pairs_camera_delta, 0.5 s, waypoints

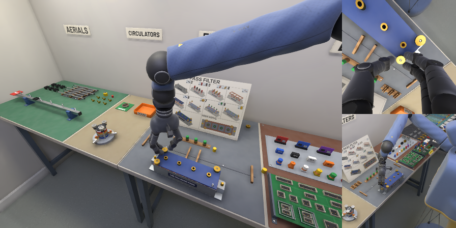R -22 143 651, 1 82 57, -97 14 -18, 20, tips 0 -21 177, 15 21 178, -15 21 178. Camera 576, 0 -82 -57

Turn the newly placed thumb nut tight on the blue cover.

position x=-4 y=-5 z=-4 rotation rx=-0.3 ry=-45.3 rz=-32.0 grip=+1 thumb thumb_x=+0 thumb_y=-1 thumb_z=+0 index index_x=+0 index_y=-1 index_z=+0 middle middle_x=+0 middle_y=+0 middle_z=+0
